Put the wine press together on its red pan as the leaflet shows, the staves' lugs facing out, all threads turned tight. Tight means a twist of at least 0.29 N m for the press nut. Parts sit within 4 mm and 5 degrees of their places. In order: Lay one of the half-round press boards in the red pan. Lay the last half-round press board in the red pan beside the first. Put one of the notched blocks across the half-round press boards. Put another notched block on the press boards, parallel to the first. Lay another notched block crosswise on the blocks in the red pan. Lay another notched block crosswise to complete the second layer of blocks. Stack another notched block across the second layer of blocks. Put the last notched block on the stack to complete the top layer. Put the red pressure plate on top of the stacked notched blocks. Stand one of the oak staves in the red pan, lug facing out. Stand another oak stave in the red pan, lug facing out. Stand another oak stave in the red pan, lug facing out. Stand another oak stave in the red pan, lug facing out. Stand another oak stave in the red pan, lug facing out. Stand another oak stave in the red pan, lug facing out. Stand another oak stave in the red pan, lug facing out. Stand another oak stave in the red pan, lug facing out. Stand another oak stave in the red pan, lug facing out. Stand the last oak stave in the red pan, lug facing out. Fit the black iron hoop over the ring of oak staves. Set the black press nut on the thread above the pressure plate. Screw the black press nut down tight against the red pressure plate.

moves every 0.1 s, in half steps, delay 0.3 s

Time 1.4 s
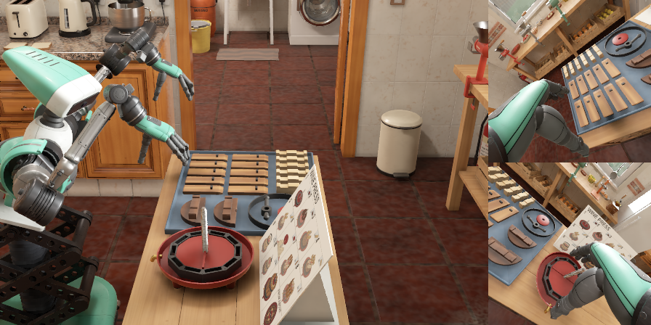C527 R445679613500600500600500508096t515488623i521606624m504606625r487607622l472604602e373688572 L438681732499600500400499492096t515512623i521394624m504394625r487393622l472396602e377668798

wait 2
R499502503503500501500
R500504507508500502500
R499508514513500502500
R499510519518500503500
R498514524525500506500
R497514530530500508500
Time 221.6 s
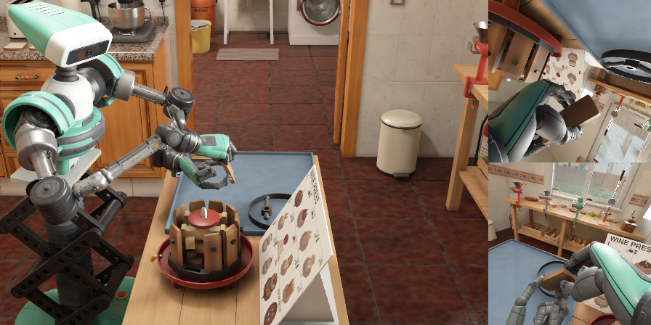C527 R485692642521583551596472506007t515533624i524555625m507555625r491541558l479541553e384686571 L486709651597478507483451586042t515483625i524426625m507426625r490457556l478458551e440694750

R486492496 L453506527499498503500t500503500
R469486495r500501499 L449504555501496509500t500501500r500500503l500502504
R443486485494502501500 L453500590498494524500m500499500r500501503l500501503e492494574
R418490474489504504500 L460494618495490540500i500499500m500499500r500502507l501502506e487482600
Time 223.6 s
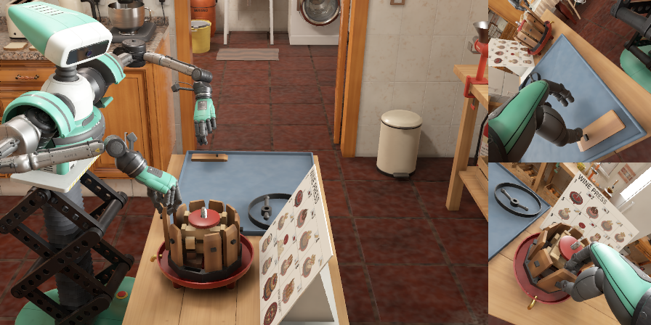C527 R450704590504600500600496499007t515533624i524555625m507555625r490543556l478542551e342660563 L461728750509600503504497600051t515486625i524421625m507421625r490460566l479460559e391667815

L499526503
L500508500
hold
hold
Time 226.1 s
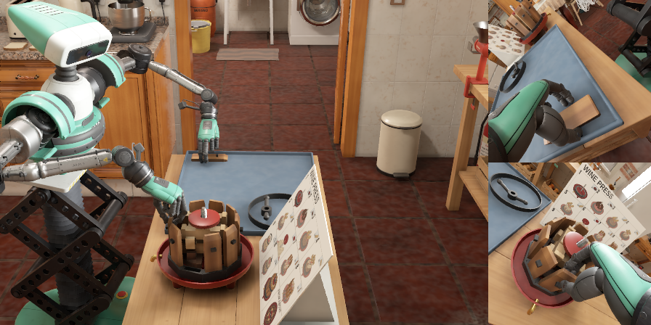C527 R452712590503600498600497498007t515533624i524555625m507555625r490543556l478542551e346664563 L460748755499600499502501600050t515486624i524421625m507421625r490460566l479460559e395673814

hold
R498502501t502513496i498493498m499494498 Lt501498500i500502500m500502500
R496502500501500502500t501506499i499497499m500497499 Lt501495500i500505500m500505500
Rt500499500i500500499m500501500
R497498502t500499500i500501500 Li500505500m500505500
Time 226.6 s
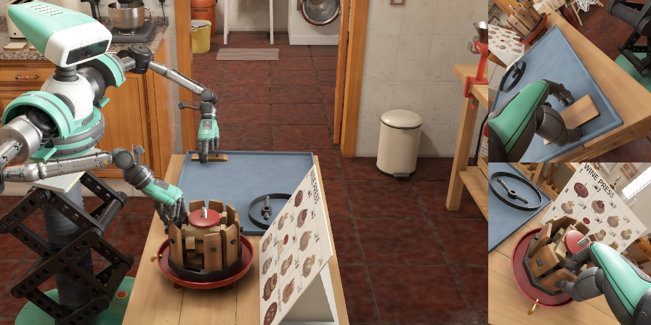C527 R452713590504600498600496498007t515533624i524555625m507555625r490543556l478542551e346664563 L460748755499600499502501600050t514486624i524421625m507421625r490460566l479460559e395673814

R497490502t500499500i500502500m500502500 Lt500495500i500504500m500504500
R498478501t500498500i500502500m500502500
R501466502t500496500i500505500m500505500r500500501 L500502500t501494499m500502499
R501460506t500491500i500512500m500512500r500498504l500500503 L500500500t502481496i499508498m499508497r500499498l500500498
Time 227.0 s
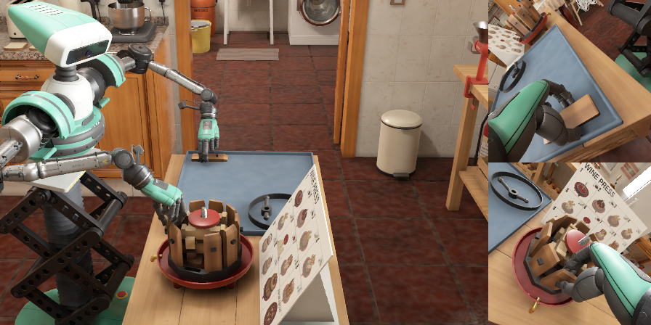C527 R452713590503600498600497498010t515531624i524556625m507556626r490543556l478542551e346664563 L460748755499600499501501600043t515484625i524426625m507426625r490460566l479460559e395673814

R509464520t500494500r500499503l501498505 L500488493t503470492i498514496m499513495r500500497
R518470536504498502500t500498500r500499507l500499503 L501474481499500498500t502472493r500500497l500500497
R530474555509498507500r500499505l500498504 L502462455502502492500i498514497m500513496r500500497
R539478570513498511500r500499505l501498503e591554500 L500460426505504485500t501475494i499513497m500512497r500500497l501499498
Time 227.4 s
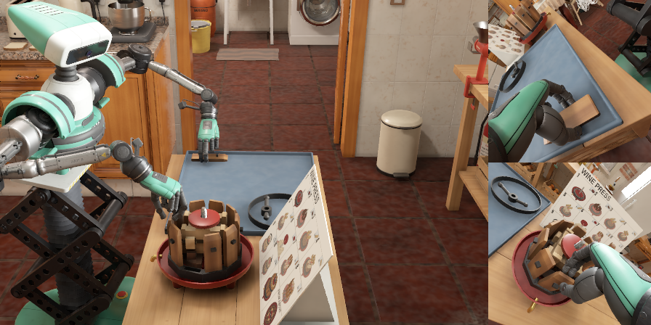C527 R451707591503600498600497498021t515527624i524562626m507563626r490542558l478542552e346663563 L460748755499600499501501600040t515482624i524428625m506428625r490460565l479460559e395673814

R545478580517496513500r500500502l501499503 L499458396512508472500t501477495i499512498m500511497r500500497l501499498
R547480584521494516500r500500502 L498460381518512459500t501479495i499511498m500510497r500500497l500499498e537514483
R547484584523494519500r500500501l500500501 L496460375519514449500t502482496i499510498m500509497l500500498e549516476
R547484584523496519500l500500501 L495464376519514445500t501484497i499508498m500508498r500499497l500500498
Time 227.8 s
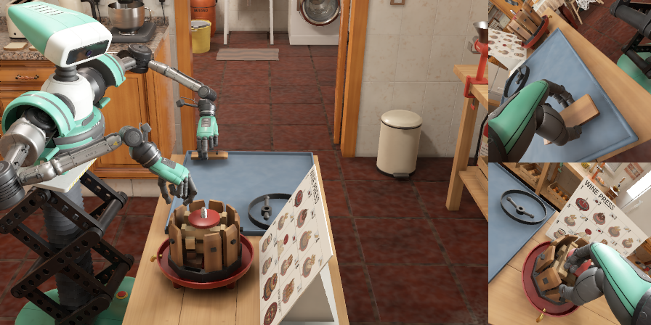C527 R456701602499600504600501499030t515524624i524569626m507570626r490540564l478539558e358672562 L461742746504600501503499600038t515482624i523428625m506428625r490460561l479460556e396673814

R546486587523496519500 L495468376520514442500t501485497m499507498l500499498
R547488588522496517500 L496468375518516441500t501485498i499507499
R546490587522496517500 L499468375517516442500r499499499l500499499
R546492587522496517500 L499470375514514441500i499508499m500508498
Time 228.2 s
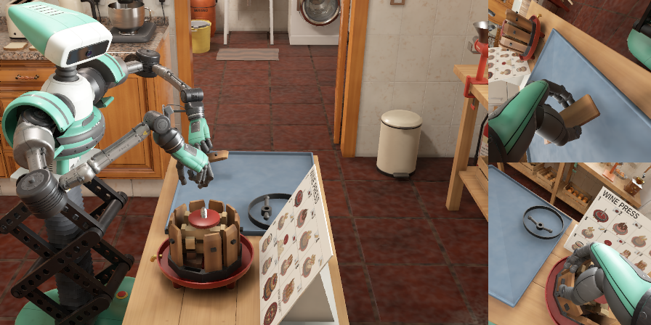C527 R465697620485597518599514504030t515524624i524569626m507570626r490540566l479539559e381680568 L462734722536592513509482598039t515482624i524428625m507428625r490460558l479459553e406677809

R543494586519496517500 L500470377512514442500t501484497r500499499
R540498583518496515500 L501470379512514445500e568534379
R532502574513498511500 L504472389510510457500t501486497m500507498r500499499
R524504560507498505500 L508472403506508471500
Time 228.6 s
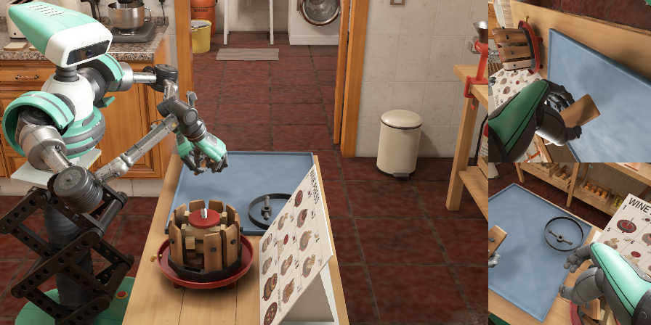C527 R474695638471590532596527511030t515524624i524569626m507570626r490540566l479539560e399682580 L465727697571568518508466594039t515482624i524428626m506428625r490458556l478458551e424687792

R512506544503500501500 L511476431503504485500t501487498i500507498m500506498
R506508529 L510484457t501486498
R500506516 L507492480501500497500t501485498m500507498r500499500
Lt501483497i499508499m499508498
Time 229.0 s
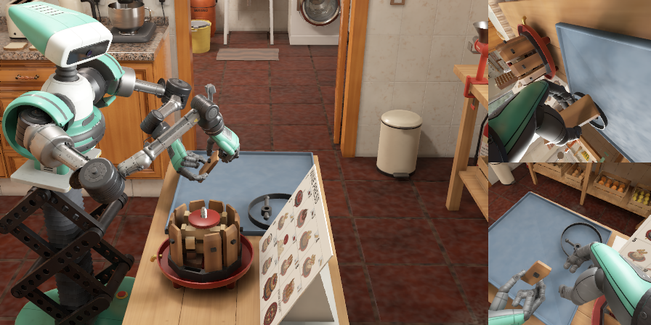C527 R480695654462584539593534516030t515524624i524569626m507570626r490540566l479539560e410683591 L467720673589542516503458591039t515482624i524428626m506428625r490458556l478458551e437692769

Lt501482497
L499500503500502500500
Lt501483497
Lt501485497
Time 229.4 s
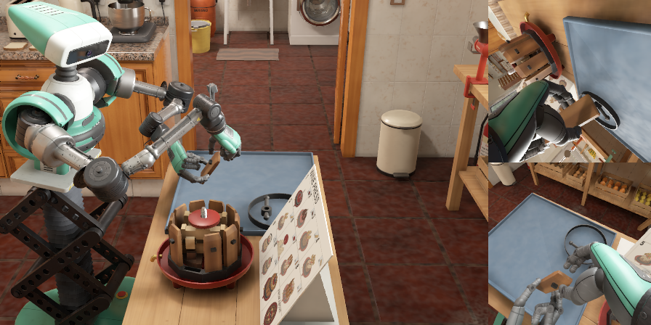C527 R481696658463584540593534516030t515524624i524569626m507570626r490540566l479539560e411683593 L469717667591539516502457590039t514482624i524428625m507428625r490457556l478458551e439692763

R498502501t500503500i500497500m500496500 Lt501486498i499508498m500507498
R494516506503498501500t500505500i500495500m500494500 Lt501487498i499507498
R490530511504498502500t500505500i500495500m500494500
R488530512t500505500i500494500m500494500
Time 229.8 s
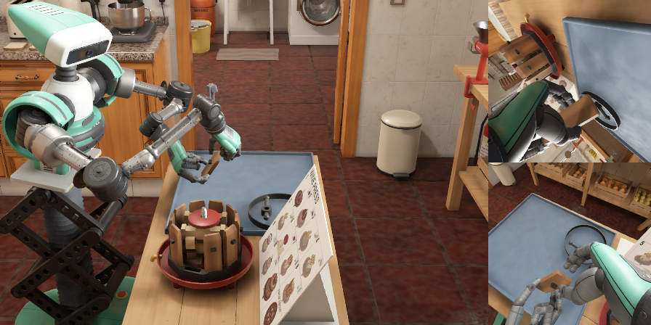C527 R481696658463584540593534516030t515524624i524569626m507570626r490540566l479539560e411683593 L469717668591539515503458590039t515482624i524428626m506428625r490457556l478458551e439692763

R492520510t500504500i500494500m500494500 Lt501485498i499508499
R494510506t500504500i500494500m500494500 L500498500m500508498
Rt500504500i500494500m500495500 Lt501484497
Rt500505500 Lt501485497
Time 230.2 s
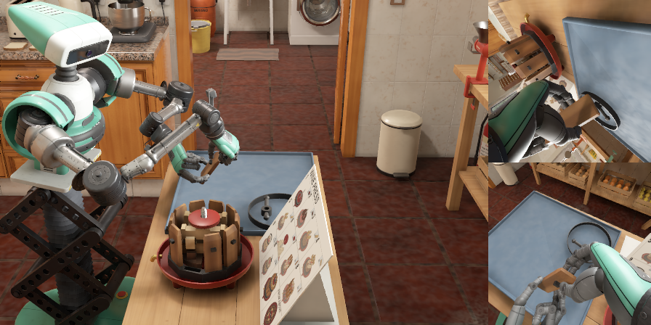C527 R479701660461583541592535517018t515530624i524563626m507563626r490540566l479539560e410686592 L469717668591539515503457590039t515482624i524428625m506428625r490457556l478458551e439692763

R500500500t500506498i499497499m499496498 Lt501486497i499507498m500507498
Rt502516494i498493497m499492496r500500497l500500498 Lt501487498m500506498
Rt502522491i498490495m499489494l501500497
Rt502519493i498491496m499491495r500500497 Lt501485498m499507498
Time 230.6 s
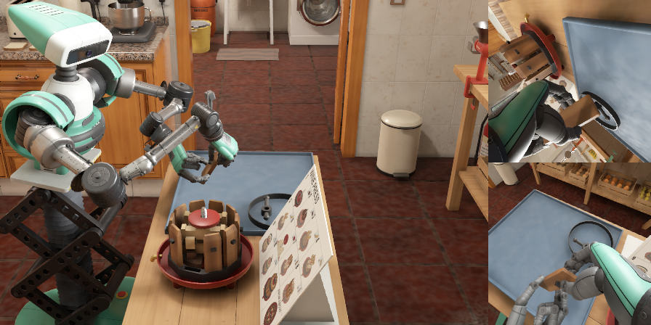C527 R478702661462583541592535517010t515533625i524557626m507557626r490540566l479539560e410687592 L469717668591539515503457590039t515482624i524428626m507428625r490457556l478458551e439692763

Rt502519493i498490496m499489495r500500497l501501497 Lt501483497i499508499m499508498
Rt502521492i498489496r500500497 Lt501487498i499506499m500506498
Rr500500497l500500498 Lt500496500i500502500m500502500
Rr500500497l500500498 L497498499t500501500i500499500m501500500
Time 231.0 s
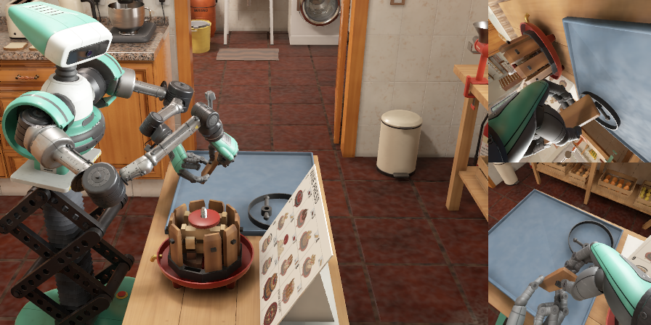C527 R478702661461583541592535517007t515535624i523557625m506557625r490540563l479539557e410687592 L469717668591539515503457590039t514483624i524428625m507428625r490457556l478458551e439692763

Rt502520492l500500498 Lt500501500m500499500
Rt502519493i498490496r500501497l500501498 L495498499t500502500i500498500m500498500
L483492498t500502500i500498500m500497500
Rt502518493m499490495l500501499 L469484502t500505500i500494500m500493500r500501501l500501501
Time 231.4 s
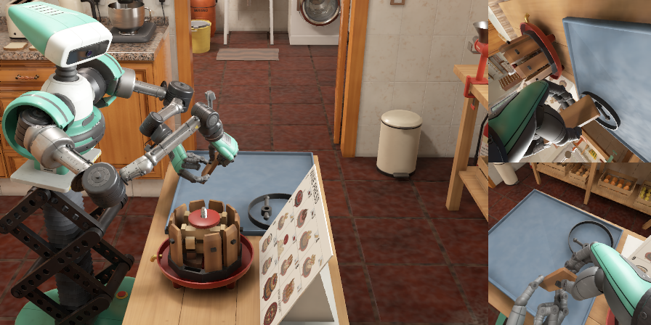C527 R478702661461583541592535517007t515535624i523557625m506556626r490540560l479540554e410687592 L469717668591539515503457590041t514484625i524428626m507427626r490457556l478458551e439692763

Rt502518494i499490497r499501499l500501499 L467470519501496502500t501502500i500494500r500501502l500500503
Ri499491497 L477458544500492504500r500502506l500501504
Rr500501499l500501499 L500446574497482511500r500501504l501503504
L520442602495472519500t500499500r500501506l501502504e488466567
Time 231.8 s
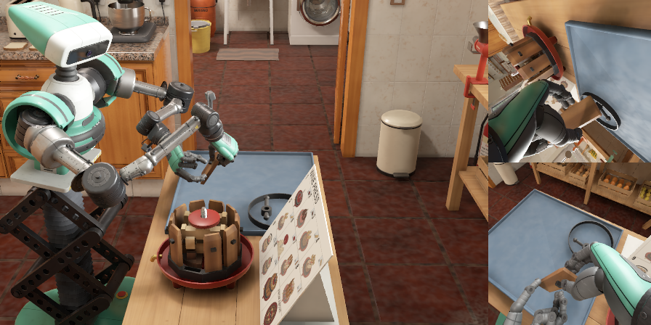C527 R478702661461583541592535517007t515535624i523557625m506556626r490541557l479541552e410687592 L465716667591539515503458590048t514487625i524424626m507423626r490457556l478458551e439692762

Rt501517494i498492497m500491496r500502499 L537440615492462526500r500501505l501501503e483462575
Rt501516494m500492496 L546442619491456528500r500501503e477464571
Rt501515495 L552448620488452530500r500500502l500500502e471468570
L556452623485452530500
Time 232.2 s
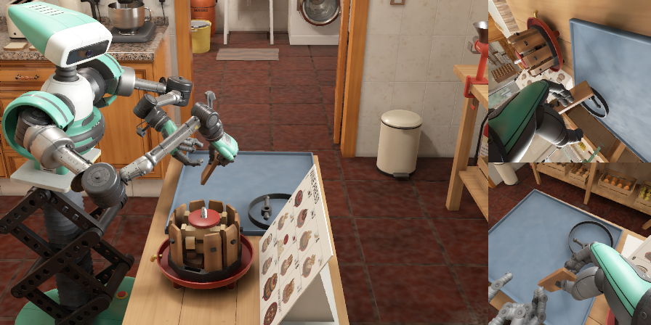C527 R478702661461583541592535517007t515535624i524557625m506556625r490542556l478542551e410687592 L464706681586546524496459591053t515487625i524420626m507419626r490459562l479461557e437688771

L557458624483452526500
Rt501516495 L559462625482452524500
L562476626481454523500
L560490622479458519500
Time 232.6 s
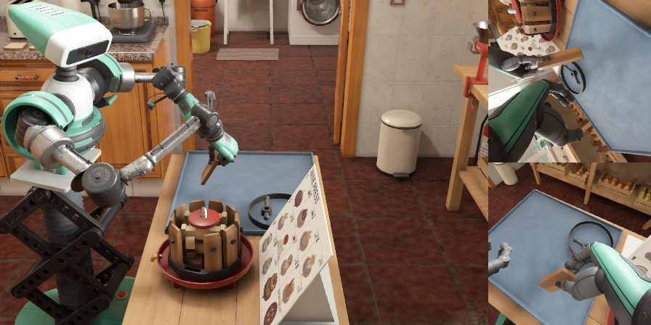C527 R478702660461583541592535517007t515534624i523557625m506556625r490543556l478542551e410687592 L472696707564564543475465590052t515487625i524420626m507419626r490460566l479461559e431681786

L552514604482468513500
R497498499 L539534582491478508500
R487494489 L524546549496488505500
R474490476500498500500e478494474 L510542522498496501500
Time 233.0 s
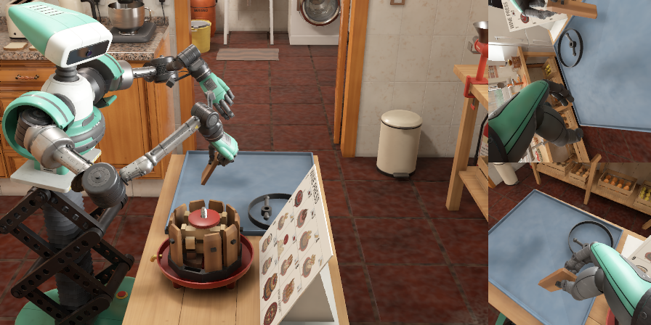C527 R478702661462583541592535517007t515534624i523556625m506556625r490543556l478542551e410687592 L483692733537579549452472583052t515487625i524420626m507419626r490460566l478461560e421678798

R454488453499494498500 L503524505
R435488436495488496500 L498508501
R424488417493480492500
R421486405491472489500t501515495i499493497m500493497
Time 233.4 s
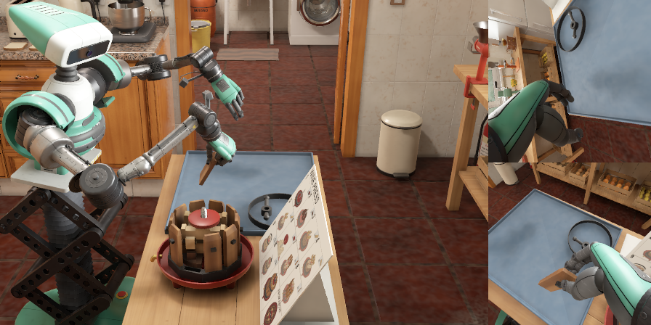C527 R476701658461583540592534517007t515534624i523556625m506556625r490543556l478542551e408687589 L488700745528583548445474579052t515487625i524420626m507419626r490460566l478461560e414678804

R423486397489464485500
R429488391487458482500
R436490387489456481500
R443492383491456480500
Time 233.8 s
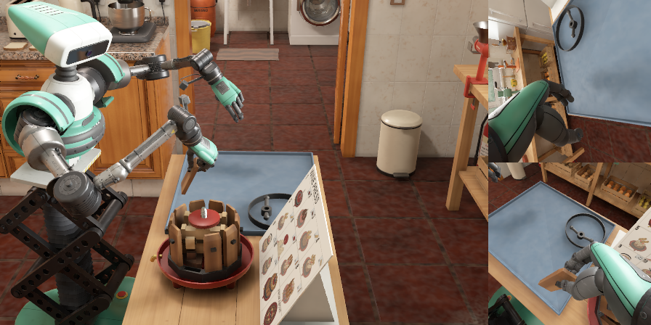C527 R462699642462587532591530527007t515534624i523556625m506556625r490543556l478542551e394686577 L488701745529583548445474579052t515487625i524420626m507419626r490460566l478461560e413678804

R451492380492456479500
R460492375494456478500t501516494e419460476
R469494372496456477500
R477496370497456479500
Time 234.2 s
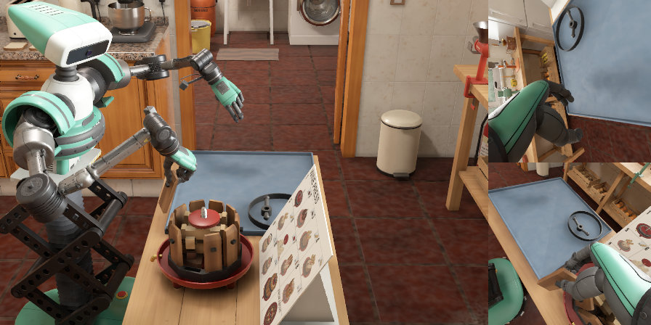C527 R450698618468594514583520551007t515534624i524556625m507556626r490543556l478542551e375682567 L488701745529583548445474579052t515487625i524420626m507419626r490460566l478461560e413678804

R489500370499456478500t501517494i498492497m499491496
R503502371500458477500t502518494i498491497
R525506376501460478500
R545510390502462483500
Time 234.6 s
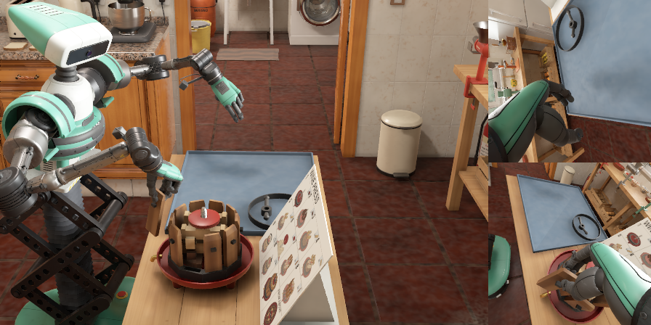C527 R444697592482598504566509574007t515534624i524556625m507556626r490543556l478542551e361675563 L488701745529583548445474579052t515487625i524420626m507419626r490460566l478461560e414678804

R563518421502470487500
R574520457501478490500
R572520500499486494500
R563520528498490497500
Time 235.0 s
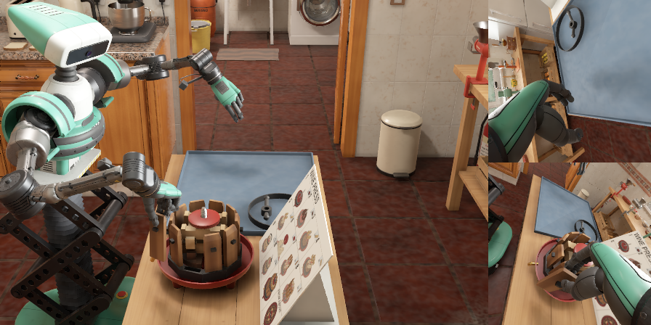C527 R449698566497600503543499590007t515535624i523556625m507556626r490543556l478542551e370679565 L488701745529583548445474579052t515487625i524420626m507419626r490460566l478461560e413678804

R544516535t501516494i499492497
R523510528
R507504517
hold
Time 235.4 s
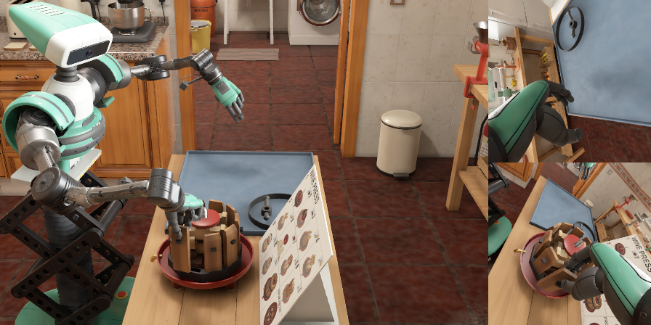C527 R463702563502600505532495595007t515535624i523556625m507556626r490543556l478542551e388679572 L488701745529583548445474579052t515487625i524420626m507419626r490460566l478461560e414678804

R501498502
Rt502517494
hold
hold
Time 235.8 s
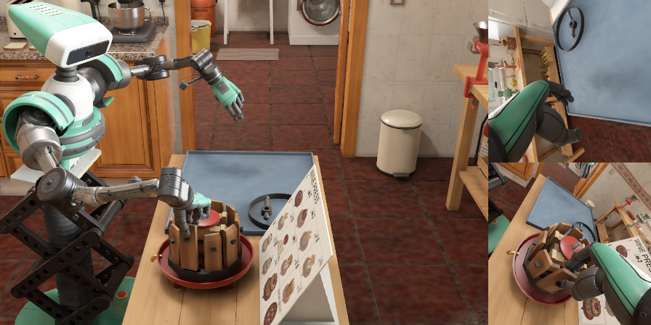C527 R466704567502600504532496595007t515534624i524556625m507556626r490543556l478542551e389680573 L488701745529583548445474579052t515487625i524420626m507419626r490460566l478461560e414678804

R501500502
R500500504499502498500
R502502508
R503502510499502498500
R503504510499502498500
R502506503
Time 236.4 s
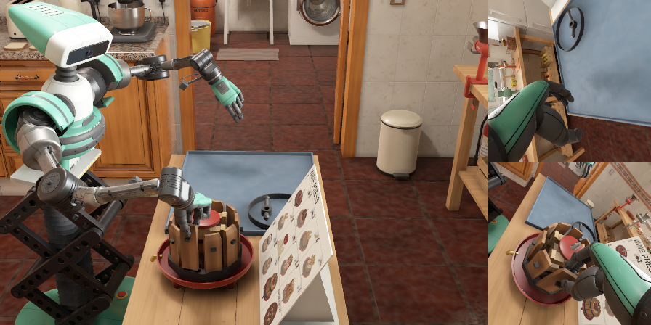C527 R467704568502600504532496595007t515534624i524556625m507556626r490543556l478542551e389681573 L488701745529583548445474579052t515487625i524420626m507419626r490460566l478461560e414678804

R500510500
R499512498
R498512501
R498510501
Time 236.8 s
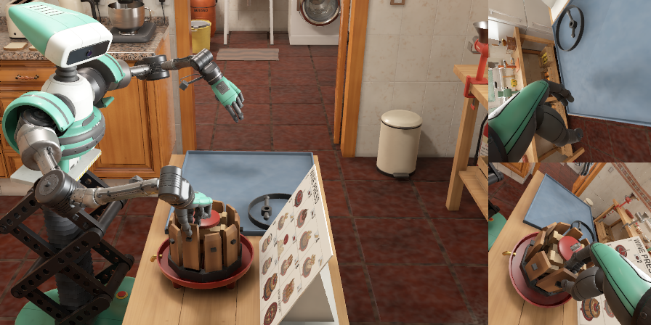C527 R467705569503600503533496594007t515534624i524556625m507556626r490543556l478542551e388682572 L488701745529583548445474579052t515487625i524420626m507419626r490460566l478461560e414678804

R500510500
R500510500
R500512500
R500512500
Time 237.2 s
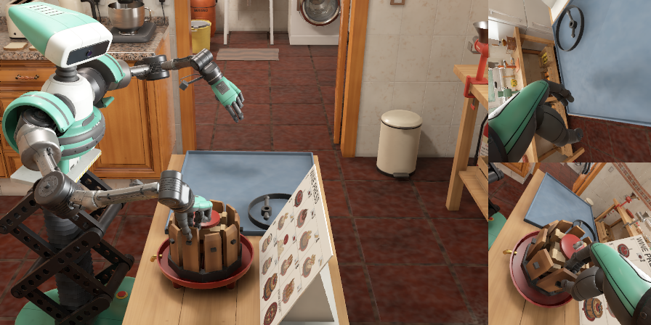C527 R467707569503600503533496594007t515534624i524556625m507556626r490543556l478542551e387683572 L488701745529583548445474579052t515487625i524420626m507419626r490460566l478461560e414678804

R500510500
R498510501e494498497
R498510501
R499510498
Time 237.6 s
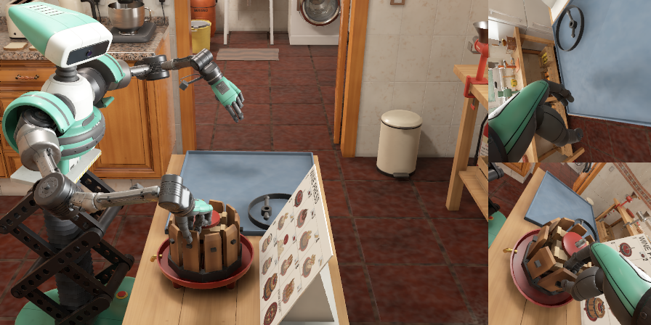C527 R467710569503600503533496594007t515534624i524556625m507556626r490543556l478542551e387684572 L488701745529583548445474579052t515487625i524420626m507419626r490460566l478461560e414678804

R500508500
hold
hold
hold
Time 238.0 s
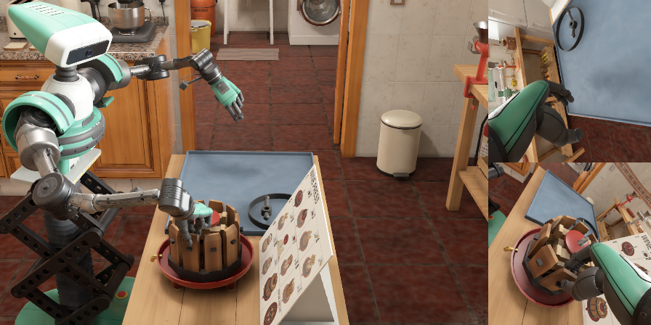C527 R467712569503600503533496594007t515534624i524556625m507556626r490543556l478542551e386684572 L488701745529583548445474579052t515487625i524420626m507419626r490460566l478461560e413678804

R498502497t501510497i499495498m500495497
Rt500501500i500499500m500499500
R497500495t500499500i500501500m500501500
R498498497t500499500i500502500m500502500
R498486497t500498500i500502500m500502500
R497468499t500498500i500503500m500503500
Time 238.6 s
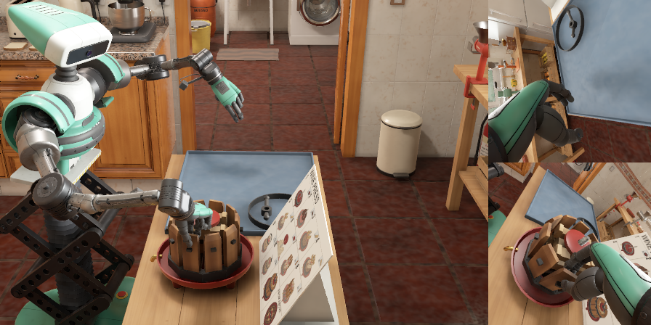C527 R467712569504600503533496594008t515534624i524556625m507557626r490543556l478542551e386684572 L488701745529583548445474579052t515487625i524420626m507419626r490460566l478461560e413678804

R497440506t500493500i500509500m500509500r500499502l500499501 L500498500
R497422518t500492500i500510500m500510500r500498506l501498505
R492416535t501495500r500498504l500498504
R489424544r500497504l501498504
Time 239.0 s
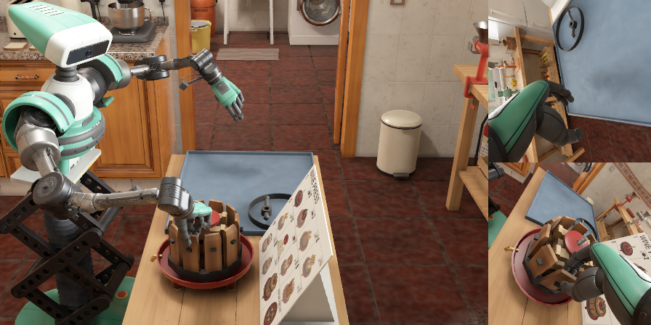C527 R467709568503600503533496594013t514531624i524559625m507559626r490543556l478542551e387683572 L488701745529583548445474579052t515487625i524420626m507419626r490460566l478461560e414678804

R491440536r500498504l501498503
R494460522l501499503
R499480510i499500500
Rr500500502l500500501
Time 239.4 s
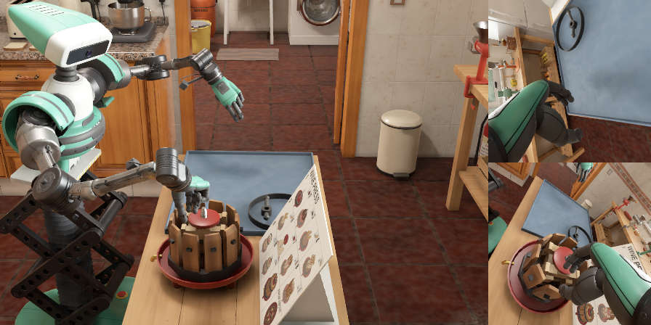C527 R465694574504600503533496594030t515524624i524569625m507569626r490541561l478539555e387679571 L488701745529583548445474579052t515487625i524420626m507419626r490460566l478461560e414678804

Rl500500501
Rr500501501
R498498501r500501501l500501501 B500500499
B499498491
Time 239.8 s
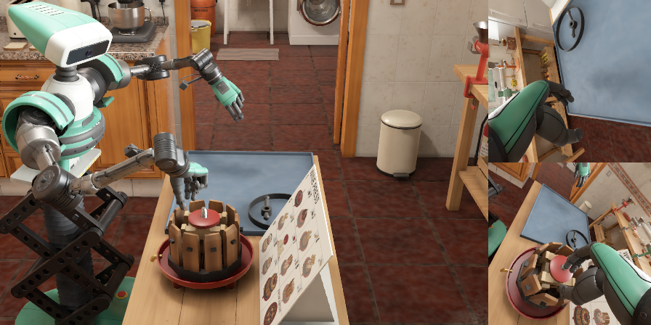C527 R465688577503600503533496594030t515524624i523569625m507569626r490539565l479538558e388678571 L488701745529583548445474579052t515487625i524420626m507419626r490460566l478461560e414678804

B499495476
B498491458
B496489444
B495487435
B495486431
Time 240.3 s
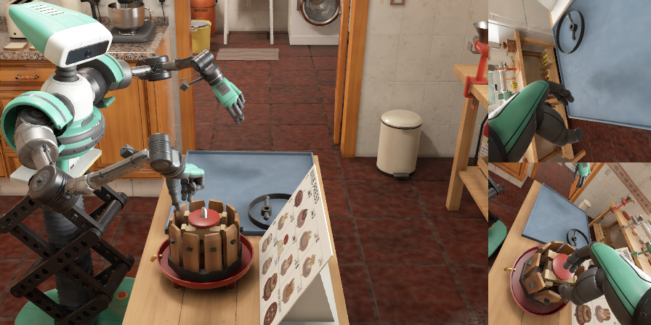C527 R461688574503600502536497593030t515524624i523569625m507569626r490540566l479539559e383678569 L489701741530583547447474581052t515487625i524420626m507419626r490460566l478461560e417678801

B495486432
B496488438
B497490448
B498493463
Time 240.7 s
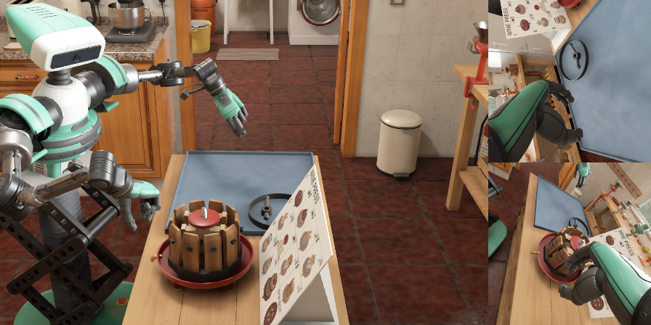C527 R435688551504600502552496585030t515524624i523569625m507569626r490540566l479539559e359678561 L493701710538583541462474589052t515487625i524420626m507419626r490460566l478461560e432678783

B499496482
hold
hold
hold
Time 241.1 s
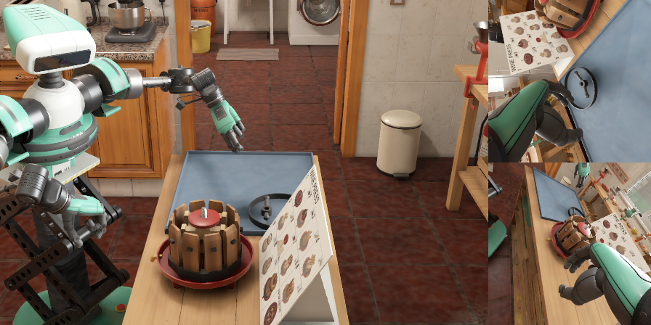C527 R411688535504600502564496577030t515524624i523569625m507569626r490540566l479539559e337678557 L492701684544583535476473593052t515487625i524420626m507419626r490460566l478461560e443678766

hold
hold
R500502500 L500502500
R503514501e509524499 L501516502e502524496
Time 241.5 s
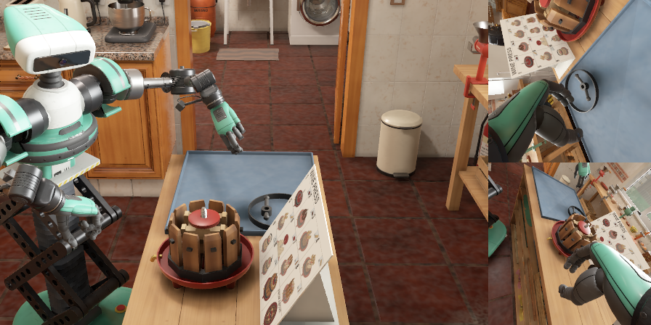C527 R410688535504600501565496576030t515524624i523569625m507569626r490540566l479539559e335678557 L492701683544583534477474594052t515487625i524420626m507419626r490460566l478461560e443678765

R503532501501500502500e516552500 L503534501501500502500e506548494
R502552499e519572496 L501552497e509566492
R502558496e514576496 L502556496e509568495
R502558499e511574496 L500558500e507566496
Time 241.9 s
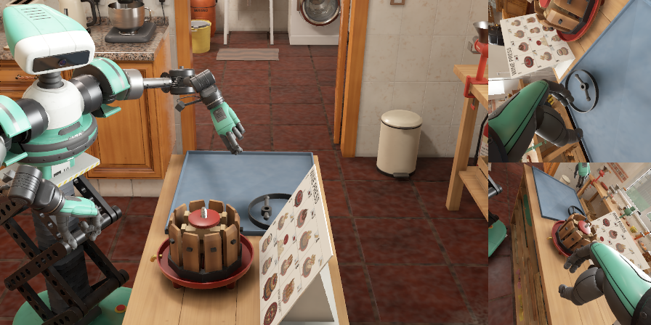C527 R410689535505600501565496576030t515524624i523569625m507569626r490540566l479539559e336679557 L492702683544583534476474594052t515487625i524420626m507419626r490460566l478461560e443680765

R500546500e510564494 L500546500e508558498
R498540501e510560494 L498542501e510554497
R498540501e509560492 L498540501e510554497
R500542500e509562492 L500542500e510556497
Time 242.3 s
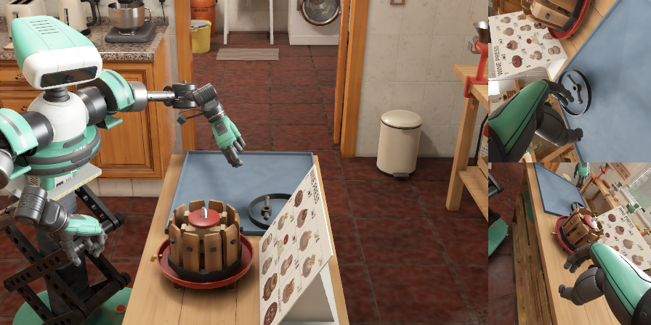C527 R410701535503600502565496576030t515524624i523569625m507569626r490540566l479539559e339695556 L492714683543583535477473593052t515487625i524420626m507419626r490460566l478461560e445693764

R498540501e508560490 L501538502e511556496
R498530501e507554489 L499530503e513556495
R497512502499500498500e506536490 L497514502e512546493
R497496502e503514494 L497500502499500498500e508524493
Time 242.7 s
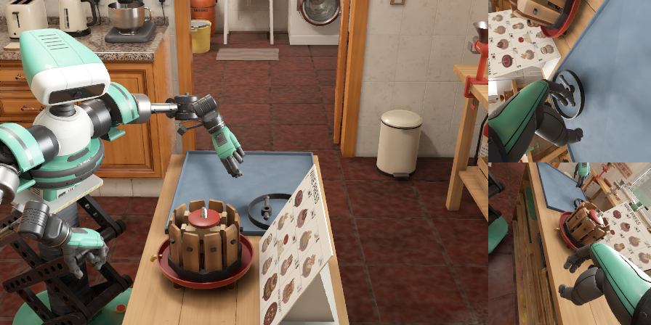C527 R410710535504600502565496576030t515524624i523569625m507569626r490540566l479539559e341708555 L492723683543583535477473594052t515487625i524420626m507419626r490460566l478461560e446705764

L498492501
hold
hold
hold
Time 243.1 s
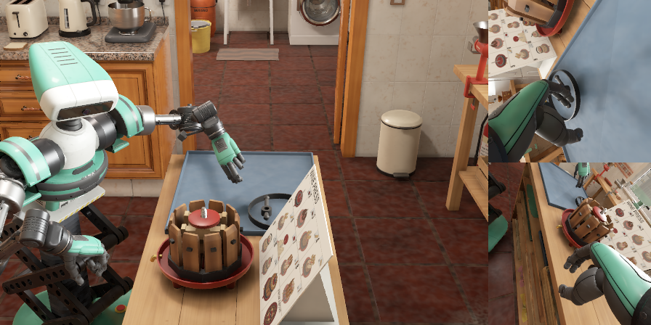C527 R410714535504600501565496576030t515524624i523569625m507569626r490540566l479539559e342716553 L492726683544583534477474594052t515487625i524420626m507419626r490460566l478461560e449714763

R516494504t500495500i500505500m499504499e506490499 L502500499t500505500i500495500m500495500
R532482511t500490500i500510500m499510499e514476496 L504494500t500510500i500489500m500490500
R558472524501506502500t500486500i500514500m500514500e525464495 L511492498t500515500i500485500m500485500
R581470536501512502500t500489500e534458494 L519494496499498503500t500517500i500483500m500483500
